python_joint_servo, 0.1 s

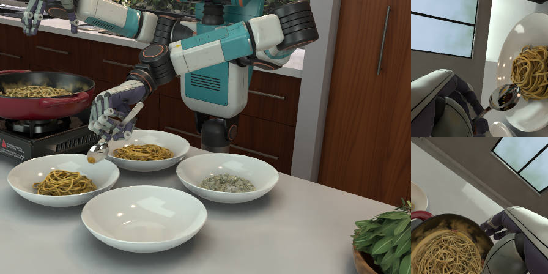R joints 114 37 -72 97 73 -103 65, 560 -132 306, 0 0 -100, 99 -17 0, 93, tips 15 -10 122, 21 103 119, 4 105 123, -13 105 119, -28 101 98. L joints 121 39 -124 100 39 -51 47, 693 191 129, 48 46 -75, -82 53 -20, 0, tips 18 -32 104, 20 -49 107, 6 -30 90, -9 -33 100, -18 -32 71. Torso joints 353. Camera 1415 919 490, -78 -53 -32, -58 82 5
right.servo_j([1.985, 0.640, -1.262, 1.700, 1.281, -1.802, 1.129])
right.gripper.move(0.093)
right.move_thumb(0.015, -0.010, 0.122)
right.move_index(0.021, 0.103, 0.119)
right.move_middle(0.004, 0.105, 0.123)
right.move_ring(-0.013, 0.105, 0.119)
right.move_little(-0.028, 0.101, 0.098)
left.servo_j([2.106, 0.675, -2.158, 1.741, 0.685, -0.890, 0.812])
left.gripper.move(0.000)
left.move_thumb(0.018, -0.032, 0.104)
left.move_index(0.020, -0.049, 0.107)
left.move_middle(0.006, -0.030, 0.090)
left.move_ring(-0.009, -0.033, 0.100)
left.move_little(-0.018, -0.032, 0.071)
torso.move(0.353)

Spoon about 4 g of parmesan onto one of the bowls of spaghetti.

left.servo_j([2.162, 0.905, -2.154, 1.861, 0.803, -0.789, 0.683])
left.move_thumb(0.017, -0.033, 0.104)
left.move_index(0.021, -0.046, 0.106)
left.move_middle(0.005, -0.034, 0.097)
left.move_ring(-0.008, -0.029, 0.095)
